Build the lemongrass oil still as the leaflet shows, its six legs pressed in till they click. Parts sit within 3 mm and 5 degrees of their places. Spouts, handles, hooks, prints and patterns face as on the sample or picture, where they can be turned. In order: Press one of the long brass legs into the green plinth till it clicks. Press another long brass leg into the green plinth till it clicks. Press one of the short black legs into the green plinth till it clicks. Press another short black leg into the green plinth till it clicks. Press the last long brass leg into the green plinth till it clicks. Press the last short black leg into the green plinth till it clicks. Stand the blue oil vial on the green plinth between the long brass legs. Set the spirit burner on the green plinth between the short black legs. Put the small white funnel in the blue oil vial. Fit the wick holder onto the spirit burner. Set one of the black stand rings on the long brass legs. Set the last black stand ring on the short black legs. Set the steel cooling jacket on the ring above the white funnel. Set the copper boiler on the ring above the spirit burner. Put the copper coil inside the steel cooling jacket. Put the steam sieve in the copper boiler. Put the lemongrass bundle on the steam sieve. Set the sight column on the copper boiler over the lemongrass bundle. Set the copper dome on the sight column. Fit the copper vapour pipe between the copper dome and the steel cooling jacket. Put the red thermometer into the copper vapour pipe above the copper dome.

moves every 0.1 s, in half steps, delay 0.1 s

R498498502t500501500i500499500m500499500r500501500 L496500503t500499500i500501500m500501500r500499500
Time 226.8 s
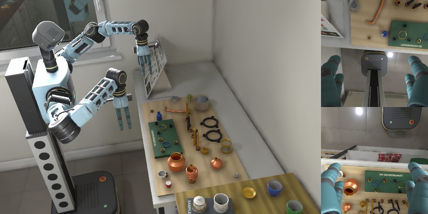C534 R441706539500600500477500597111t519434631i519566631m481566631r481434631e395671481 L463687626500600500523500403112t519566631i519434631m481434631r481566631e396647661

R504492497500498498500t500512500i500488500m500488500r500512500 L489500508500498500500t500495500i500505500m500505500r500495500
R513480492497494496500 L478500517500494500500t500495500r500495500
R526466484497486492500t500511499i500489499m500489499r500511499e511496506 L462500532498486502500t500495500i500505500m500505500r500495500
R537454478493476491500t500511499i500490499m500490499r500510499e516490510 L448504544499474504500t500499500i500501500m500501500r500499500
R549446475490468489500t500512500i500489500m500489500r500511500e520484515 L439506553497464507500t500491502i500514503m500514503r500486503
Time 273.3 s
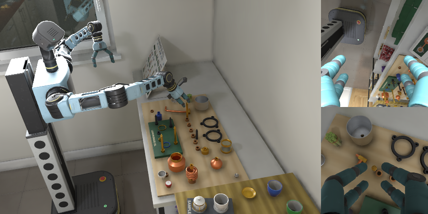C534 R514736610544586524548500412022t518480631i519520631m481519631r481481631e435679543 L394706687513594468592500538099t519558631i519443631m481443631r481557631e324693724

R498518498
R498532498
R500540498
R498540498
R497532496
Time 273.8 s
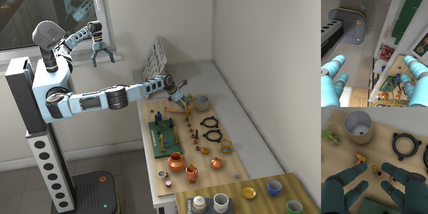C534 R514742611544586524548500412022t518480631i519520631m481519631r481481631e436681543 L394707687513594468592500538099t519558631i519443631m481443631r481557631e323693724

R497524496
R498518498
R498512498
hold
hold
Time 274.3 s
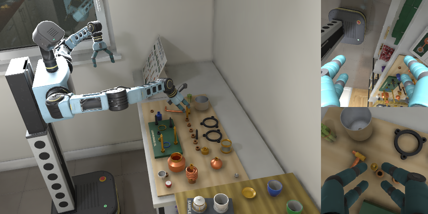C534 R514746611544586524548500412022t518480631i519520631m481519631r481481631e436683544 L394707687513594468592500538099t519558631i519443631m481443631r481557631e323693724

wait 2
Rt500505500i500495500m500496500r500505500
hold
Rt500505500i500495500m500496500r500505500
Rt500505500i500495500m500496500r500505500
Rt500505500i500495500m500496500r500505500
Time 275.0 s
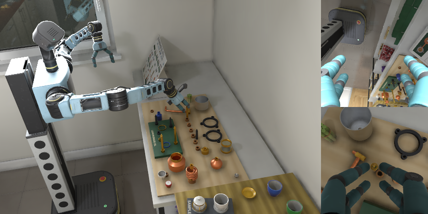C534 R514746611544586524548500412013t518485631i519515631m481516631r481485631e436684544 L394707687513594468592500538099t519558631i519443631m481443631r481557631e323693724

Rt500505500i500495500m500496500r500505500
Rt500500499i500500499m500496500r500505500
Rt500500499i500500499m500496500r500505500
Rm500496500r500505500
Rm500496500
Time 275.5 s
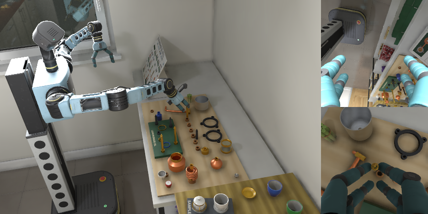C534 R514746611544586524548500412009t518488631i519514631m481510631r481492631e436684544 L394707687513594468592500538099t519558631i519443631m481443631r481557631e323693724

Rm500496500
Rt500505498i500492497m500492497r500509496
Rt500517491i500474486m500475484r500526483
Rt500527483i500461472m500463469r500539467
R497490496t500529481i500459467m500460464r500541462
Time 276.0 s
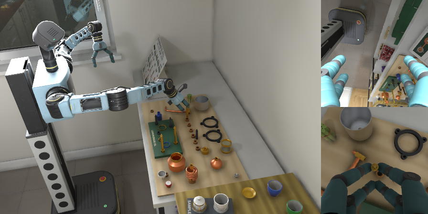C534 R514746611544586524548500412005t518490630i519512630m481506631r481496631e436684544 L394707687513594468592500538099t519558631i519443631m481443631r481557631e323693724

R497478496t500527482m500461465r500540463
R497454494t500527483
R495426493
R485408482
R472404464
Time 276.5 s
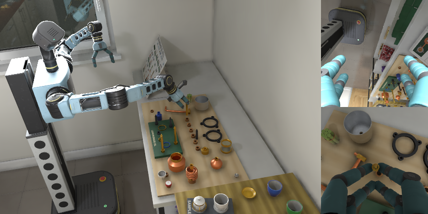C534 R513739610544586524548500412004t518491629i519511630m481505630r481496630e436681543 L394707687513594468592500538099t519558631i519443631m481443631r481557631e323693724

R453416442e484444419
R437436418e474450393
R423460400e463462376
R415484389e454480369
R410504386e446496370
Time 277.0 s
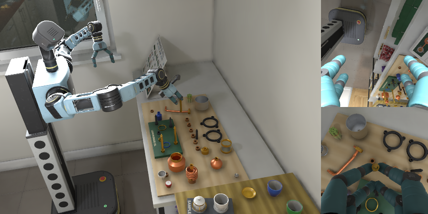C534 R503725597545586524548500412004t518491629i519511630m481505630r481496630e432671526 L394707687513594468592500538099t519558631i519443631m481443631r481557631e323693724

R410520386e439506376
R411532388
R411540390
R414546395
R421548403
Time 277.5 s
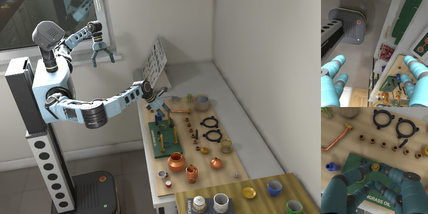C534 R486730575545586524548500412004t518491629i519511630m481505630r481496630e420672501 L394706686513594468592500538099t519558631i519443631m481443631r481557631e324693724

R433546419
R451540441
R466530463
R481518481
hold
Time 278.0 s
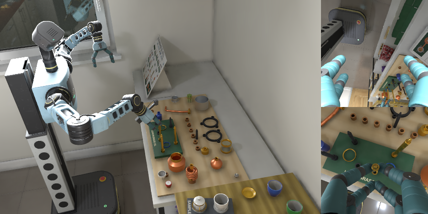C534 R476737562545586524548500412004t518491629i519511630m481505630r481496630e407679487 L394706686513594468592500538099t519558631i519443631m481443631r481557631e324693724

hold
hold
hold
R498500500496498499500
R498502502492498497500t501526484i500459466
R496504503
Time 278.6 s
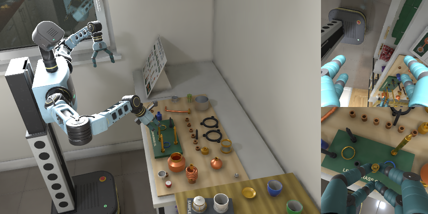C534 R475738561544586523549499413004t518491629i519511630m481505630r481496630e406680486 L394706686513594468592500538099t519558631i519443631m481443631r481557631e324693724

R496506503
R498510500
R498512498
R498514498
R498514498
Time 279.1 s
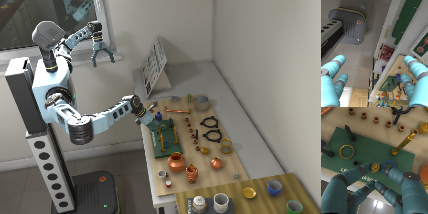C534 R475740561545587521549496413003t519491629i519511630m481505630r481496630e407679487 L394706686513594468592500538099t519558631i519443631m481443631r481557631e324693724

R498514500
R498514500
R498514500
R498512498
R498516498
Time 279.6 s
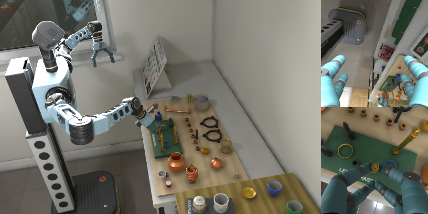C534 R475743561545587521549496413003t519491629i519511630m481505630r481496630e408680487 L394706686513594468592500538099t519558631i519443631m481443631r481557631e324693724

R498518498
R498522498
R498524498
Rt499527483i500460468
hold
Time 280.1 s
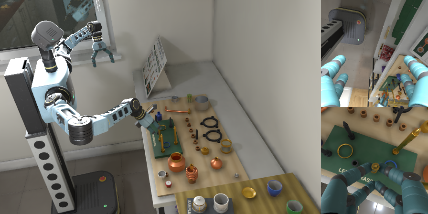C534 R475744561547586522549496413003t520491629i519511630m481505630r481496630e408681487 L393706686513594468592500538099t519558631i519443631m481443631r481557631e324693724

R500516498
R500508498
R500502498
R500498498
R500496498
R498494498
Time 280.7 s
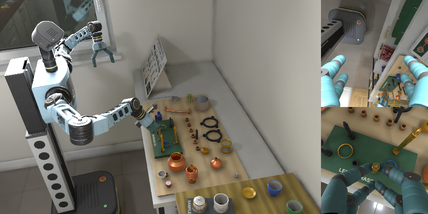C534 R475743561546586522549496413003t519492628i519512630m481505630r481496630e408681487 L394707687513594468592500538099t519558631i519443631m481443631r481557631e324693724

hold
hold
hold
Rt500514493i500476487m500477486r500524485
Rt501500500i500499500m500501500r500501500
Rt500498500i500502500m500502500r500498500
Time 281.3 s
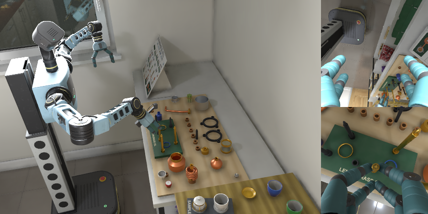C534 R475743561545587521549496413005t519491629i519512630m481506630r481496631e408680487 L394706686513594468592500538099t519558631i519443631m481443631r481557631e324693724

Rt500496500i500504500m500504500r500496500
Rt499492501i500507500m500510500r500487500
Rt499490501i500508500m500510500r500487500
Rt500495501i500503500
Rm500504500
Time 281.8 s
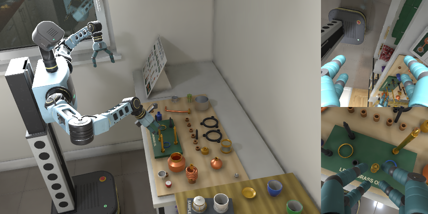C534 R475743561545587521549496413023t518481630i519520631m481516631r481484631e408680487 L394706686513594468592500538099t519558631i519443631m481443631r481557631e324693724

Rt500500501
hold
R500492498
R500478498m500501500
R500456498e496486499
R498430500e494478499
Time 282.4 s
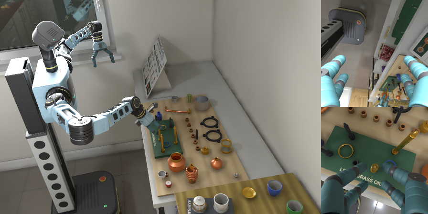C534 R475741561545587521549496413023t519480631i519520631m481519631r481481631e408680487 L394706686513594468592500538099t519558631i519443631m481443631r481557631e324693724

R506414501500502500500
R519412503498506502500
R545424505499510504500
R576444509497514508500
R605466511498518510500
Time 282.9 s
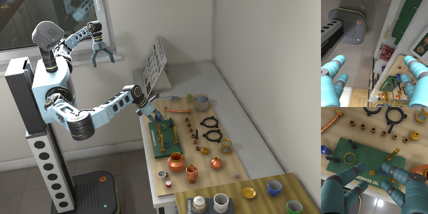C534 R479726561544588519546496411023t519480631i519520631m481520631r481481631e408675489 L394706686513594468592500538099t519558631i519443631m481443631r481557631e324693724

R623488514498522510500
R632512515499524510500e579486599
R634532515499524508500e579500610
R627552514499524508500e574516616
R619570511499524508500
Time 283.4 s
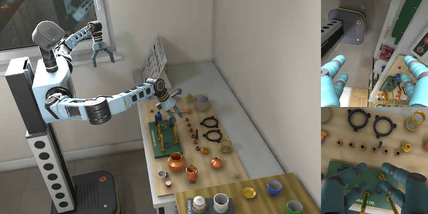C534 R504726564539591512533499405023t519480631i519520631m481520631r481481631e423671505 L394706686513594469592500538099t519558631i519443631m481443631r481557631e324693724

R600586509499524508500
R578596507499522508500
R553592504499518504500
R529578502500512502500
R512554500500508500500
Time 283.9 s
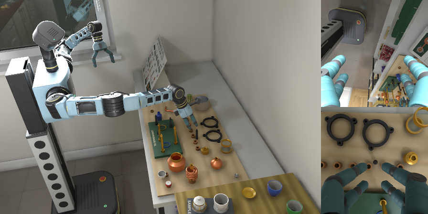C534 R522743566533594507519500402023t519480631i519520631m481520631r481481631e434680528 L394707687513594468592500538099t519558631i519443631m481443631r481557631e323693724

R504532497
hold
hold
hold
hold
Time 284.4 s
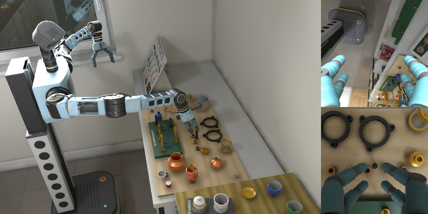C534 R523748566533594506516500401023t519480631i519520631m481520631r481481631e435684532 L394706686513594468592500538099t519558631i519443631m481443631r481557631e323693724

hold
R497506496
R495514497
R495526497
R496536499
R498536498
R498530498
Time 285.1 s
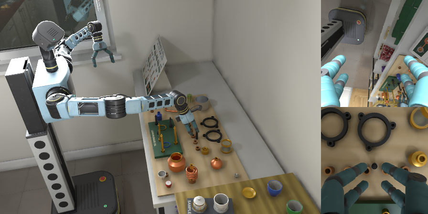C534 R523752566533594506516500401023t519480631i519520631m481520631r481481631e435686532 L394706686513594468592500538099t519558631i519443631m481443631r481557631e324693724

R498522498
R498518498
hold
hold
hold
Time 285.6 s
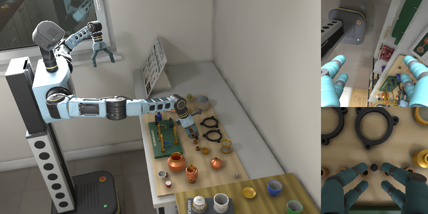C534 R523757566533594506516500401023t519480631i519520631m481520631r481481631e435688533 L394706686513594468592500538099t519558631i519443631m481443631r481557631e323693724

hold
Rt500505500i500496501m500496501r500505500
hold
Rt500505500i500496500m500496500r500505500
Rt500505500i500495500m500494500r500505500
Rt500505500i500494500m500494500r500505500
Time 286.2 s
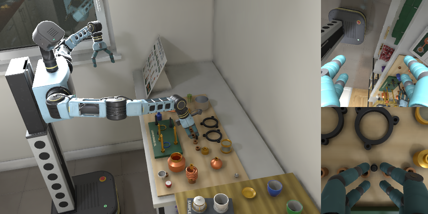C534 R523757566534594506516500401015t519485631i519516631m481516631r481485631e435688533 L394706686513594468592500538099t519558631i519443631m481443631r481557631e323693724

Rt500505500m500495500r500505500
Rt500501500i500499500m500494500r500505500
Rm500494500r500505500
Rm500494500r500505500
Rt500508497i500488496m500491496r500509496
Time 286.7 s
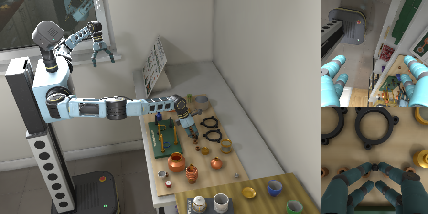C534 R523757566534594506516500401009t519488632i519514632m481508631r481492631e435688533 L394706686513594468592500538099t519558631i519443631m481443631r481557631e323693724

Rt500520490i500471484m500475484r500525484
Rt500529481i500458469m500463468r500537468
R496496499t500531479i500456464m500461464r500539464
R496486499
R496470499t500529481i500456463m500462465r500538465
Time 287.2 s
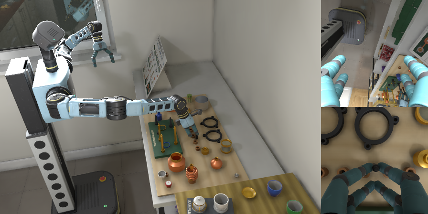C534 R523757566533594506516500401004t518491630i519512631m481505630r481495630e435688533 L394706686513594468592500538099t519558631i519443631m481443631r481557631e324693724

R496448499
R490428501500502500500
R470416504500504500500
R447412510500506500500
R417420516500508500500
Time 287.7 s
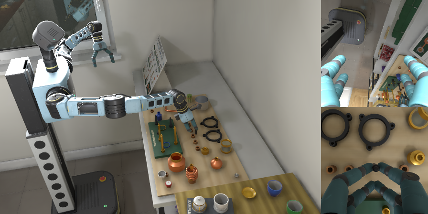C534 R521747566534594505515500401003t518492630i519512631m481504630r481495630e435683530 L394707686513594468592500538099t519558631i519443631m481443631r481557631e323693724

R396432521500510500500e470436432
R378448524500510502500e466442434
R371464527500512502500
R365482528500512502500
R365498528500512502500
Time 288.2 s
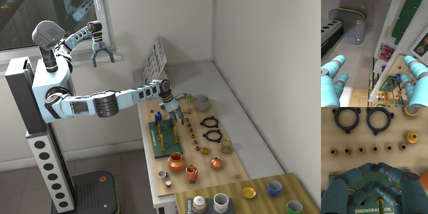C534 R502734571535594503509500400003t518492630i519512631m481504630r481495630e429671516 L394706686513594468592500538099t519558631i519443631m481443631r481557631e323693724

R368518526500510502500
R378538524501510504500
R398560519501510504500
R423570515501508504500e505512503
R451568509500506502500
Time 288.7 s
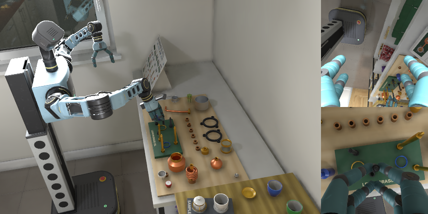C534 R478738576535594500502500400003t518492630i519512631m481504630r481495630e425669509 L394706686513594468592500538099t519558631i519443631m481443631r481557631e323693724

R472556504500504502500
R486534502
hold
R496506499
hold
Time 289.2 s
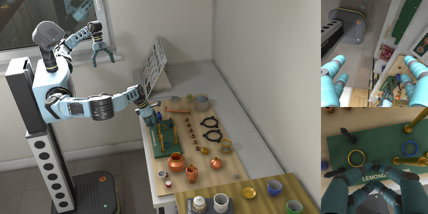C534 R472748577534594499499500400003t518492630i519512631m481504630r481495630e426671510 L394706686513594468592500538099t519558631i519443631m481443631r481557631e324693724

hold
hold
R500500500494500499500t500528482i500456462
R501500504486500500500
R501504504
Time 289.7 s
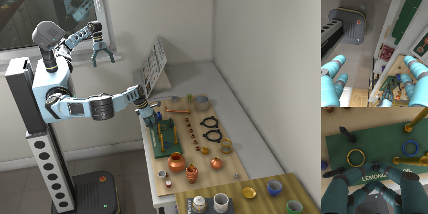C534 R472748577534594498499498400003t518492630i519512631m481504630r481495630e426671511 L394706686513594468592500538099t519558631i519443631m481443631r481557631e324693724

R498508502492500499500
R498512500
R498514498
R498514498
R498514498
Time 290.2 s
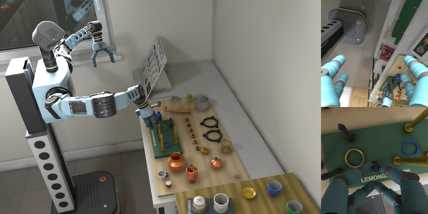C534 R472751578534594493499494400003t518491630i519512631m481504630r481495630e428671514 L394706686513594468592500538099t519558631i519443631m481443631r481557631e324693724

R498514498
R498514498
R498514498
R500514498
R498516498
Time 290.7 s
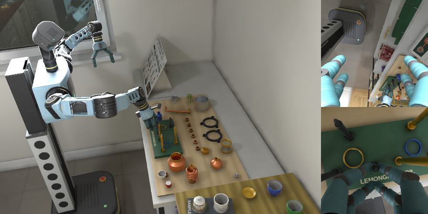C534 R472753578534594493499494400003t518491630i519512631m481504630r481495630e429672515 L394706687513594468592500538099t519558631i519443631m481443631r481557631e324693724

R500520498
R498522498
R498524498
R498524498t500529480i500456464
hold
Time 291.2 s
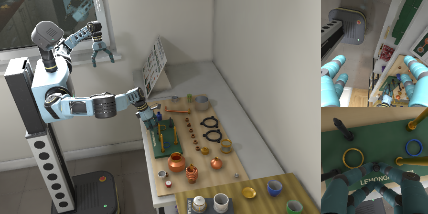C534 R472754578536593494499494400003t519492629i519512631m481504630r481495630e429673515 L393706687513594468592500538099t519558631i519443631m481443631r481557631e324693724

R499516496
R499506496t499527482
R499500494
R499494496
R497492496
